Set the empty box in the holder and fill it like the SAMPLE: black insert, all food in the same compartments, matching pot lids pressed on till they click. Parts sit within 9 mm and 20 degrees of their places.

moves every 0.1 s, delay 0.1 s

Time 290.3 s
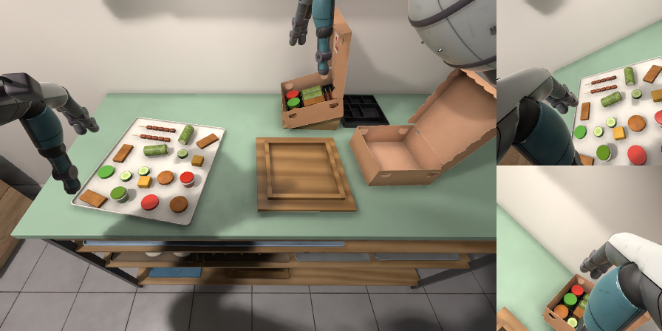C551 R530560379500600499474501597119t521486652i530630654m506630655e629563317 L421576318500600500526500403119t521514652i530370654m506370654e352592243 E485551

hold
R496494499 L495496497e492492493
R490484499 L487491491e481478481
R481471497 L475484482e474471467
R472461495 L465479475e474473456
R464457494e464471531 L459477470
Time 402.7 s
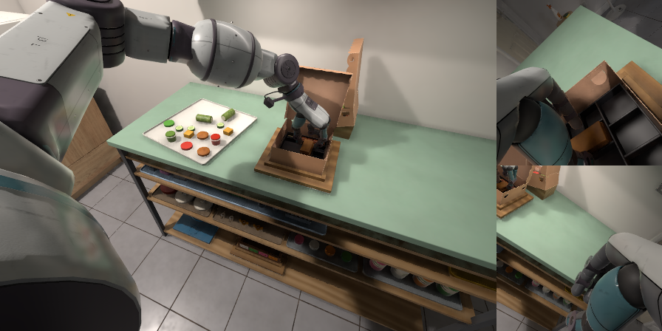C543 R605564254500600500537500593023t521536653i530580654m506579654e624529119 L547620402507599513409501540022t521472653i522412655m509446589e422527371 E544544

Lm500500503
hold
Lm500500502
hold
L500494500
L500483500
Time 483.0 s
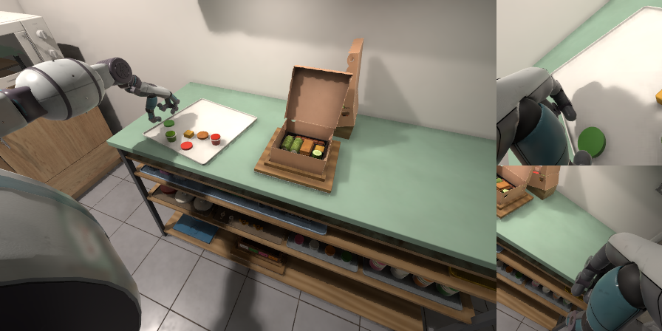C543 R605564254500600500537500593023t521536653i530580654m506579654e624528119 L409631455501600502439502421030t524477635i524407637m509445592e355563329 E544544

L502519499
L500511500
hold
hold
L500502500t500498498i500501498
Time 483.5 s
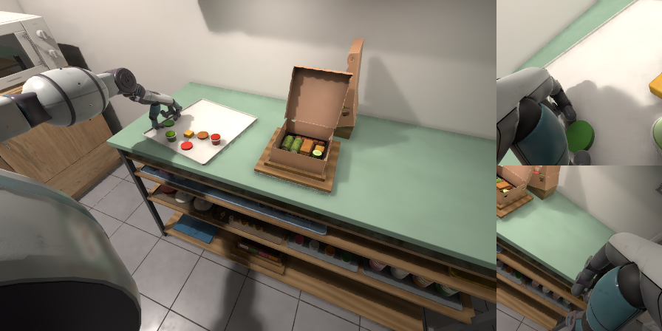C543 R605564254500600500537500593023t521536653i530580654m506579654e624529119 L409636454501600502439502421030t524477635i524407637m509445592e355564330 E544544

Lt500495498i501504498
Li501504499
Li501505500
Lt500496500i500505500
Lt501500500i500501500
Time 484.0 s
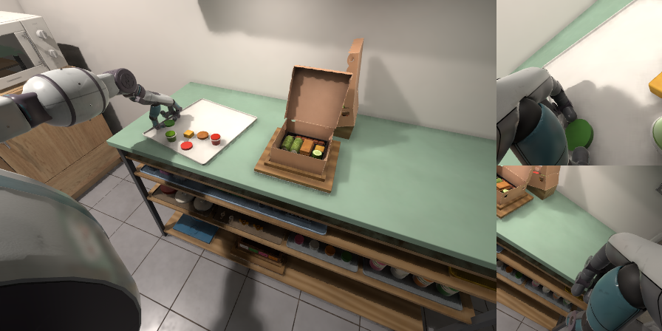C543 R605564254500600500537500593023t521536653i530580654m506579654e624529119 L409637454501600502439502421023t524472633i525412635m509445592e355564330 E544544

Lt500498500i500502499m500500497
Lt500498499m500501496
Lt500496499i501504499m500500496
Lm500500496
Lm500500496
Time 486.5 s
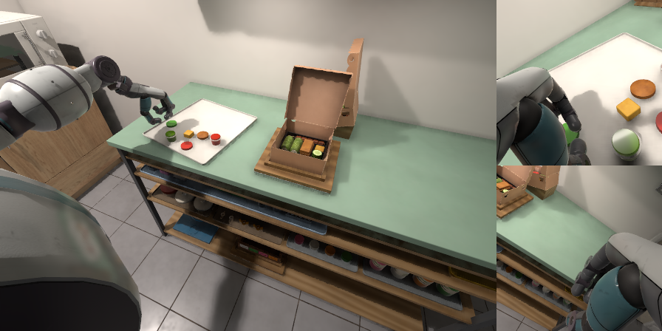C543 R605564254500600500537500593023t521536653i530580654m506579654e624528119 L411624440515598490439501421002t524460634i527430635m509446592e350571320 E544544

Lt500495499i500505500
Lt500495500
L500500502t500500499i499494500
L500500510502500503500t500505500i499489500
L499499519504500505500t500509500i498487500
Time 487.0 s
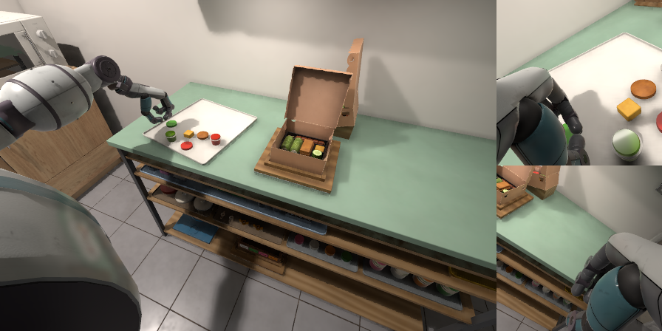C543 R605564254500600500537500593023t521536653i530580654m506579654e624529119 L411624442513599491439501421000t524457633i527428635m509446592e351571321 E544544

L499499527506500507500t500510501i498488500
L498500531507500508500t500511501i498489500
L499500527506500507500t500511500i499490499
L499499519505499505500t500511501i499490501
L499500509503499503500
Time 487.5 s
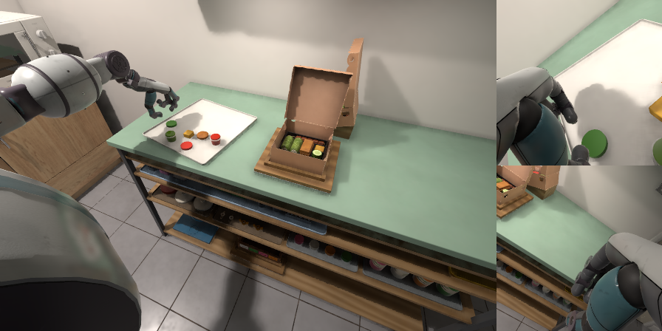C543 R605564254500600500537500593023t521536653i530580654m506579654e624528118 L410623455502600500439501421025t524474634i525410635m509446592e355562329 E544544

hold
hold
hold
L501502500
L503511497
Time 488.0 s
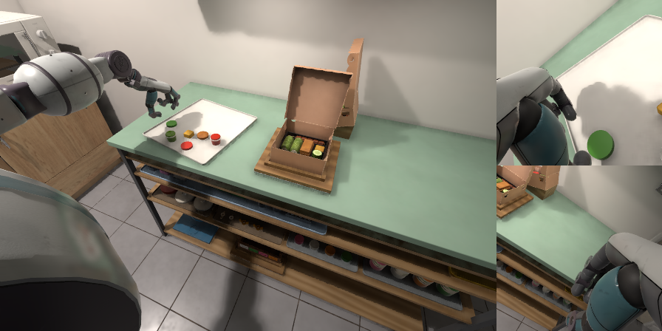C543 R605564254500600500537500593023t521536653i530580654m506579654e624528119 L410624455501600501439502421031t524477635i524407636m509446592e355562329 E544544

L506520495
L506526495e500501500
L505525497e501499502
L502521498e501499502
L501515499
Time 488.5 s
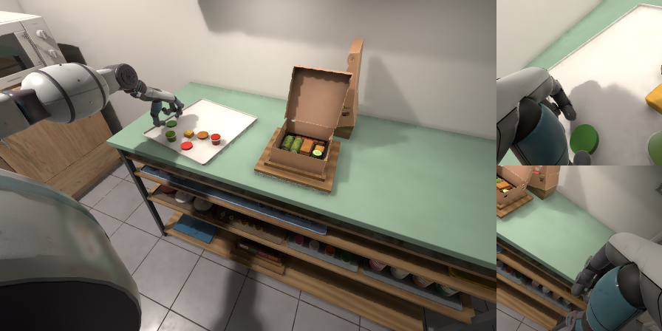C543 R605564254500600500537500593023t521536653i530580654m506579654e624528119 L412635453501600501439501421031t524477635i524407636m509446592e355562330 E544544

L500508500
hold
hold
Lt500498499i500502499
Lt500495499i500505499
hold
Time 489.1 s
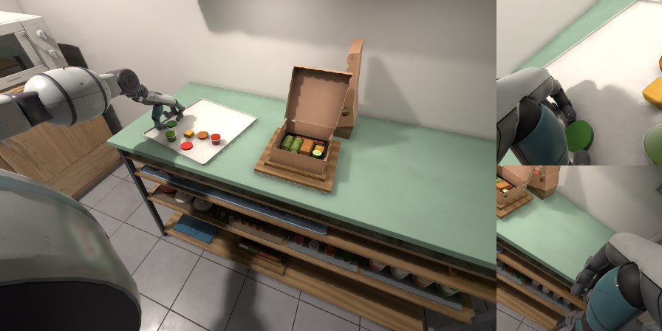C543 R605564254500600500537500593023t521536653i530580654m506579654e624529119 L412637453501600501439502421028t524475634i524409636m509446592e355562330 E544544

Li500504500
Lt500497500i501505500
Lt500500499i500501499
Lt501498499i501503499m500500498
Lt501497499m500501496
hold
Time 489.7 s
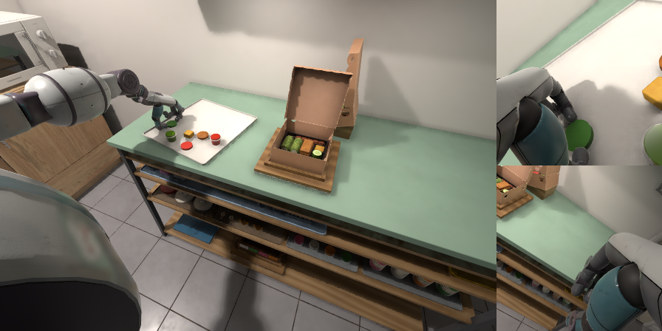C543 R605564254500600500537500593023t521536653i530580654m506579654e624529119 L412637453501600501439502421023t524473633i525412635m509445591e355562330 E544544

Lt500496499i500504499m500500496
Lm500500496
Lm500500496
Lm500500496
hold
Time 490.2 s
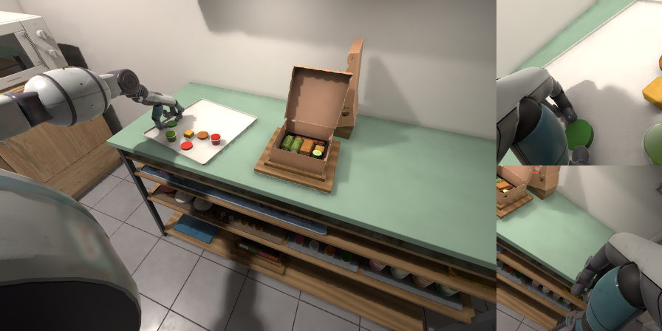C543 R605564254500600500537500593023t521536653i530580654m506579654e624529119 L412637453501600501439502421022t524472633i525413635m509446585e355562330 E544544

L500495500m500499497
L500487500
L500476497500500499500
L499467491498500497500
L499470481495501494500
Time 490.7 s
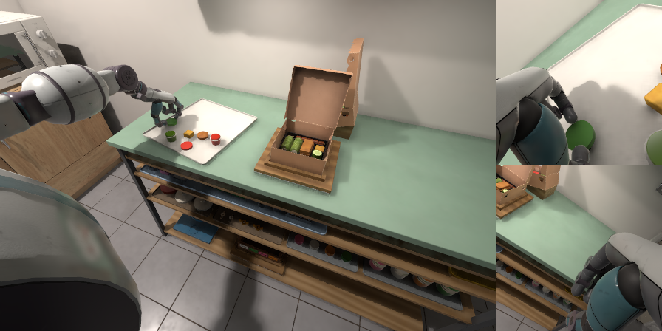C543 R605564254500600500537500593023t521536653i530580654m506579654e624529118 L412630453502600501439502421021t524471633i525414635m509445581e354564327 E544544

L498482470492501491500
L498495464491501489500
L498500464491500489500e490521476
L499500470492500490500
L500499477494501493500
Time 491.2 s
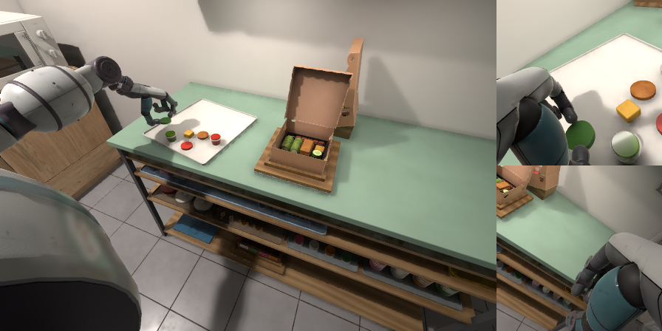C543 R605564254500600500537500593023t521536653i530580654m506579654e624529118 L412624437518598489439502421021t524471633i525414635m509445581e349575316 E544544

L500500486496501496500
hold
L500500499499500499500
hold
L500500500
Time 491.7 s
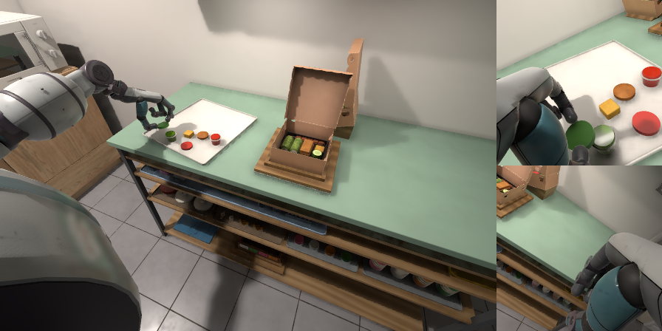C543 R605564254500600500537500593023t521536653i530580654m506579654e624529119 L412623432523596485439502421021t524471633i525414635m509445581e348577314 E544544

L502501499
L507504495499500500500
L513507491
L514509490
L510508493
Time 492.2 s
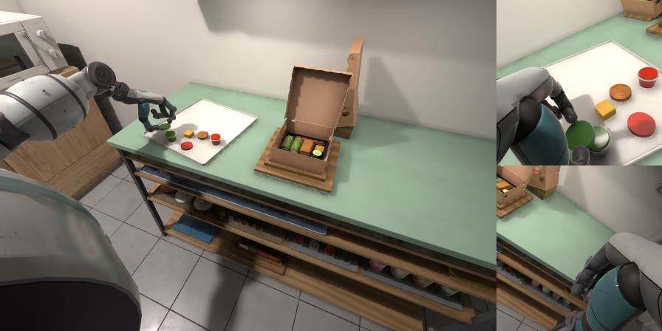C543 R605564254500600500537500593023t521536653i530580654m506579654e624528119 L416625429523596484439502421021t524471633i525414635m509445581e348578313 E544544

L506508496
L503508498
L503506498
L504502497
L504500497501500501500
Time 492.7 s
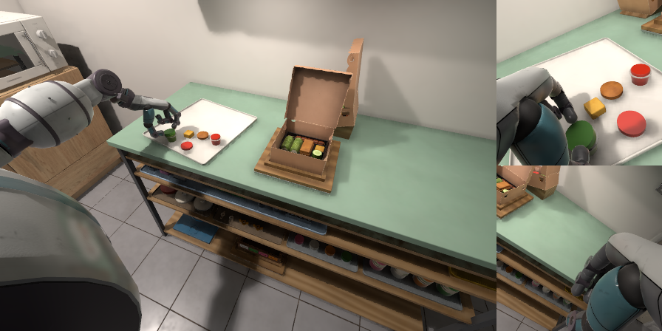C543 R605564254500600500537500593023t521536653i530580654m506579654e624528119 L418629428523596484439502421021t524471633i525414635m509445581e348579312 E544544

L503500497502500502500
L502501498505500506500
L502502498507499510500e494491496
L503502498509500512500
L502502498509500511500
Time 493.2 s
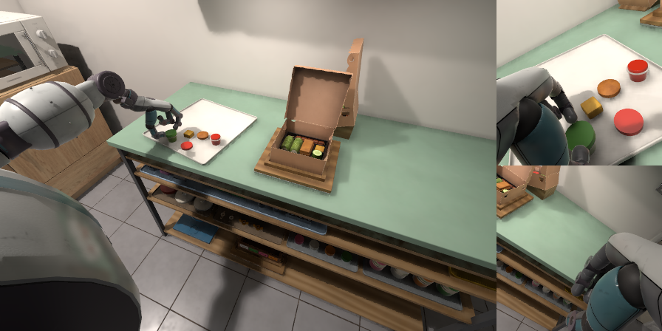C543 R605564254500600500537500593023t521536653i530580654m506579654e624529119 L419629427513599492439502421021t524471633i525414635m509445581e346576310 E544544

L501503499507500509500
L501503499504500507500
L501503500502500504500t500499500i500501500
Lt500501500i500499500
hold
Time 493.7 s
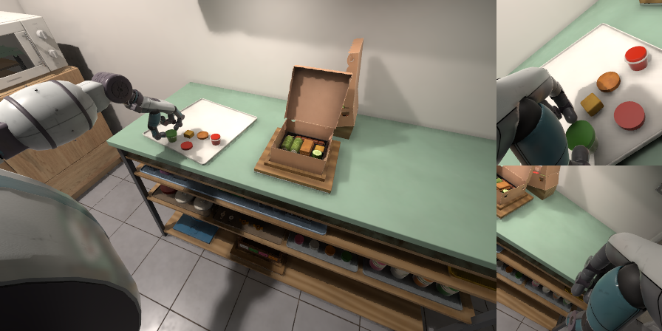C543 R605564254500600500537500593023t521536653i530580654m506579654e624529119 L420629427501600501439502421021t524471633i525413634m509445581e345575309 E544544

Lt500502500i500498500
Lt500502500
Lt500504500i499496500
Lt500505503i499494503m500501503
Lt500503502i499495502m500500507
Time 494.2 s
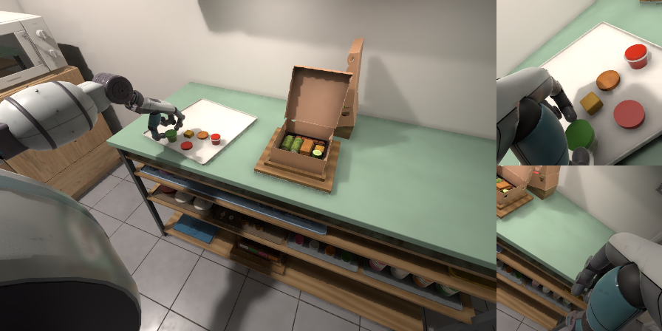C543 R605564254500600500537500593023t521536653i530580654m506579654e624528119 L419630427501600501439501421027t524475633i525410634m509445581e345575309 E544544

Li500498501m500500508
Lm500500507
Lm500500505
hold
hold
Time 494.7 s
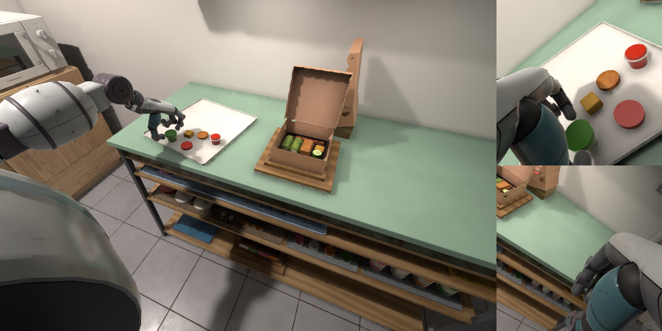C543 R605564254500600500537500593023t521536653i530580654m506579654e624528119 L419630427501600501439501421031t524477635i524406636m509446592e345575309 E544544

L500488499500501500500t499502503i499499503
L502478498500504500500
L509479496501513500500
L516488494500522500500
L519496493500528500500e507491517
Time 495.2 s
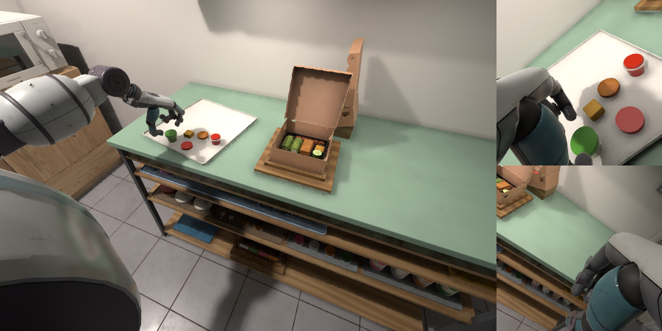C543 R605564254500600500537500593023t521536653i530580654m506579654e624529119 L422623426501600502430502429033t523479638i524405639m509446592e346574312 E544544

L519500493500529499500e508489519
L519502492500529499500
L519502492500529500500
L519500493500527500500
L518501493499524500500
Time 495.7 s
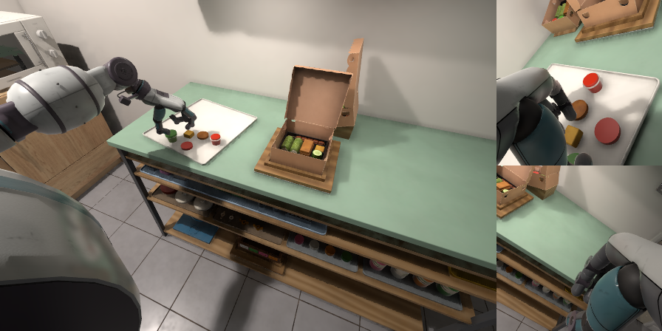C543 R605564254500600500537500593023t521536653i530580654m506579654e624529119 L432623422501600501404501472033t523479638i524405639m509446592e351569322 E544544

L514501495499519500500
L509501497499513500500
L504500498
L501500499500502499500
hold
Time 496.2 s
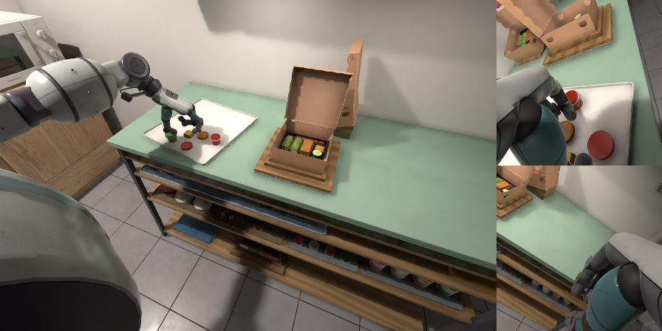C543 R605564254500600500537500593023t521536653i530580654m506579654e624528119 L437624420501600500400501495033t523479638i524405639m509446592e354565327 E544544

hold
hold
L500510494t500498499i500501500
L500519489t500496499i500503499m500500498e496504494
L499527490t500499500i500501500m499500500
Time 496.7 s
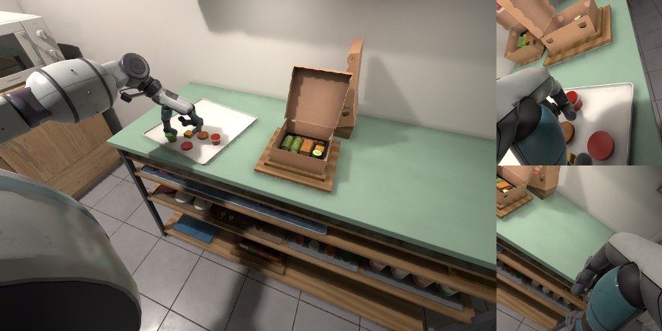C543 R605564254500600500537500593023t521536653i530580654m506579654e624529119 L437626418502600500400502496032t523478637i524406639m509446592e353566326 E544544

L500526496t500498500i500502500m500500499
L500523500t500498499i500502499m500500496
L501516501i500502499
L500508500500500501500m500500496
Lt501503499i500498498m500500505
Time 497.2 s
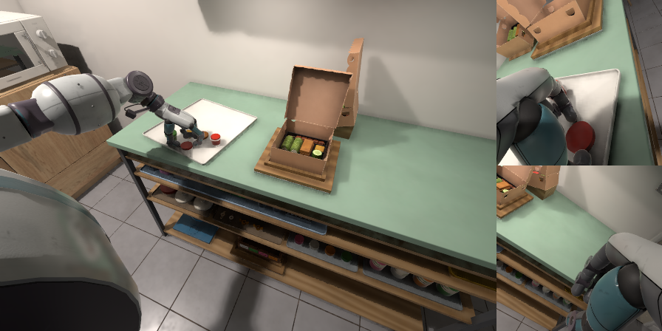C543 R605564254500600500537500593023t521536653i530580654m506579654e624528119 L437636417502600500400502496027t523475636i524409638m509445588e353567326 E544544

Li500497498
Lt501502498i500498498
Lt500497499i500503499
Lt500496499i501505499
hold
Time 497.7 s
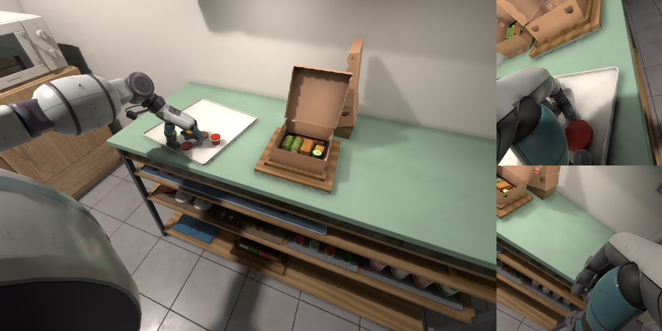C543 R605564254500600500537500593023t521536653i530580654m506579654e624528119 L437637417501600500400501496027t524475634i525409635m509445593e353567326 E544544

Lt500497500i501505500
Lt500500499i500501500
Lt500498499i500502499m500500497
Li500502499m500501496
Lt500496500i500503499m500501496
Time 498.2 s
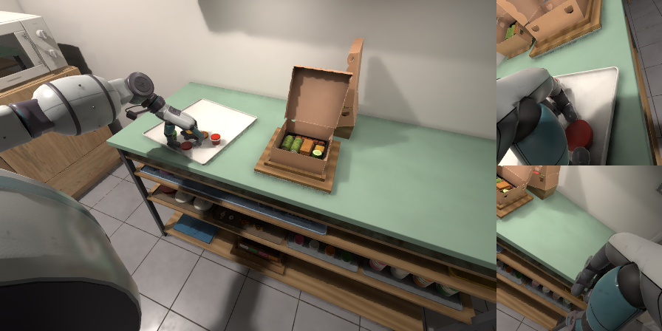C543 R605564254500600500537500593023t521536653i530580654m506579654e624528119 L437637417501600500400501496023t524472633i525412635m509446591e353567326 E544544

Lm500500496
Li501504499m500500496
Lm500500496
Lm500500496
hold
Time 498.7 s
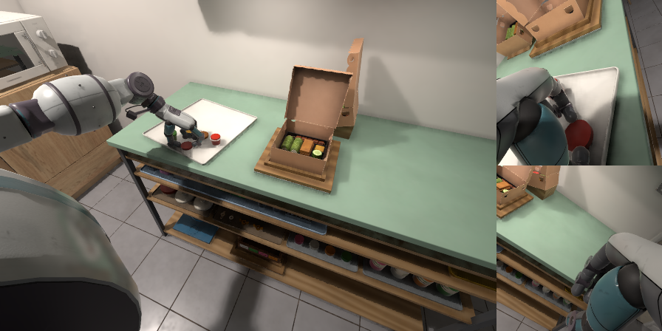C543 R605564254500600500537500593023t521536653i530580654m506579654e624528119 L437637417501600500400501496022t524472633i525413635m509446584e353567326 E544544

L500495500m500499497
L500485500
L505474503498500500500
L515468508495500500500t501496499
L523472513493500500500
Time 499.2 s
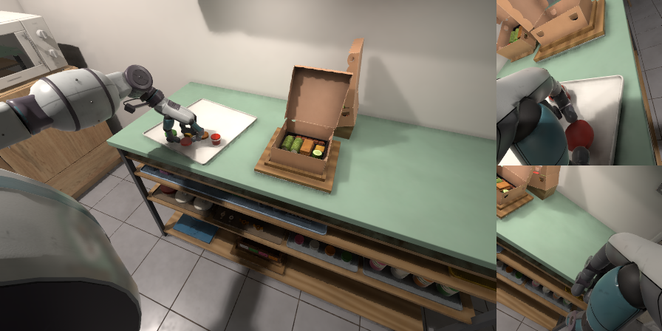C543 R605564254500600500537500593023t521536653i530580654m506579654e624529119 L439628418501600497400501496022t524471633i526413635m509445581e355564328 E544544

L526485515492500500500
L526496515491500500500i500502500
L523498515492500500500t499501500i499500501m500501512
L515498511495500500500t499498501i500503502
Lt499496501i500504501
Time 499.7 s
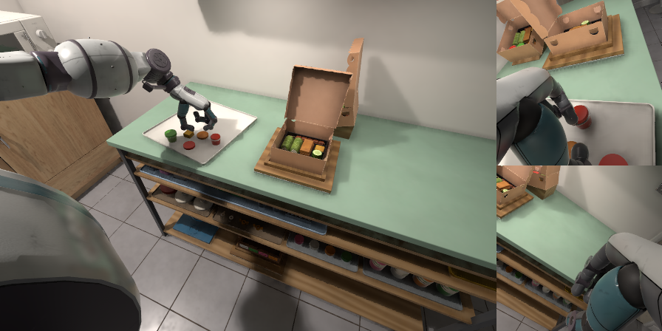C543 R605564254500600500537500593023t521536653i530580654m506579654e624528119 L451624424501599484400500496016t524468633i526417635m509446591e368538345 E544544

Lt500496500i501505500
Lt500497500i500505500
Lt500498500i500505500
Lt500498500i500505500
Lt500497500i501505500
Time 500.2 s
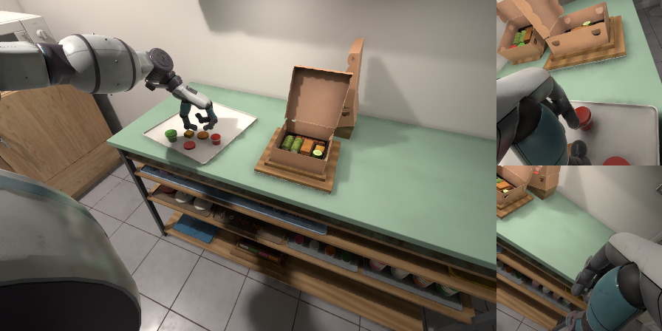C543 R605564254500600500537500593023t521536653i530580654m506579654e624528119 L451624424501599483400501496007t524463633i526425635m509446593e368538346 E544544

Lt500497500i501505500
Lt500496500i501505500
Lt500496500i500505500
Lt500496500i500505500
Lt500495500i500504500
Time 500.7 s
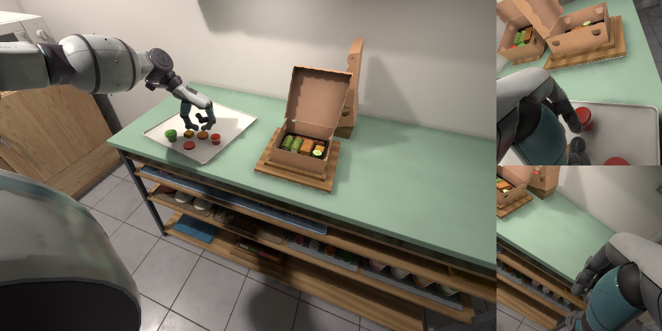C543 R605564254500600500537500593023t521536653i530580654m506579654e624528119 L451624424501599483400501496000t524458634i527433636m509446593e368538346 E544544

Lt500497500i500499500
L495500498502500500500t500502500i499492500
L488500495504500500500t500507500i498488500
L482500491507500499500t500510500i498488500
L477499490510500499500t500511500i499489500
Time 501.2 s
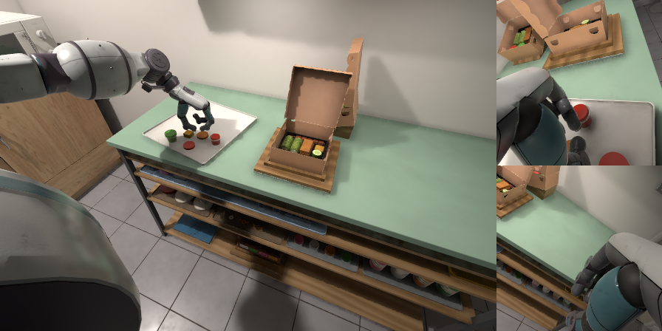C543 R605564254500600500537500593023t521536653i530580654m506579654e624529118 L447624423502599489400501496007t524461634i526422636m509446593e361551339 E544544

L477500491510500500500t500511500i499489499
L481499493507500501500t500511500i499489499
L490499496504500501500t500509501i499491501
L496500498
hold
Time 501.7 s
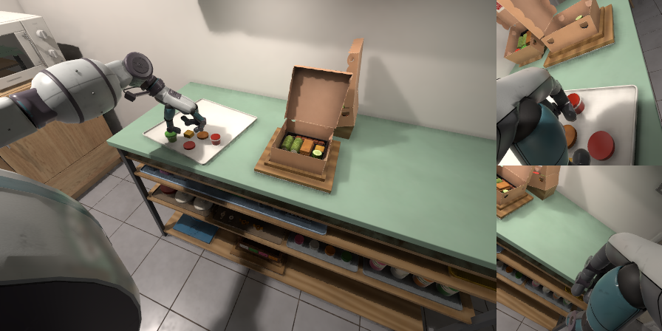C543 R605564254500600500537500593023t521536653i530580654m506579654e624529119 L439623420501600500400502495030t524477634i525407636m509446593e355567328 E544544

hold
L500510494
L499519489
L499527490500500499500
L500527497
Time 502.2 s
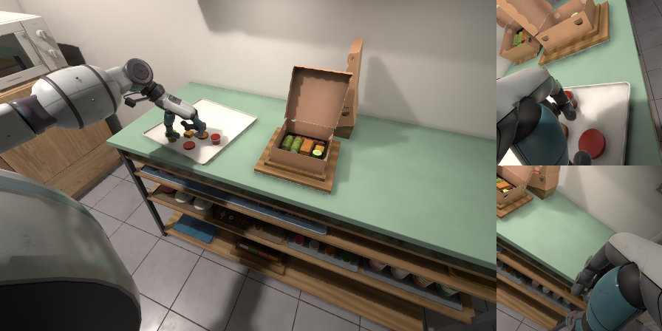C543 R605564254500600500537500593023t521536653i530580654m506579654e624529119 L439630417502600500400502496030t524477635i525407636m509446593e354570326 E544544

L500523500e501501501
L500516501
L500508500
L500503499500500500500
Lt500500501
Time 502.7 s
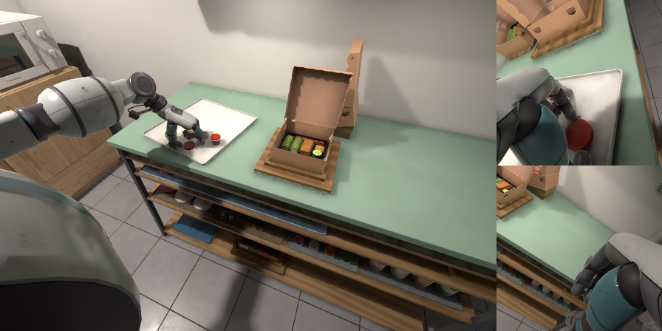C543 R605564254500600500537500593023t521536653i530580654m506579654e624528119 L439637417502600500400502496030t524477634i525407636m509446593e354571326 E544544

Lt500498499i500502499
Lt500495499i500505499
hold
Li501504500
Lt500498500
Lt501499499i501502499m500500499
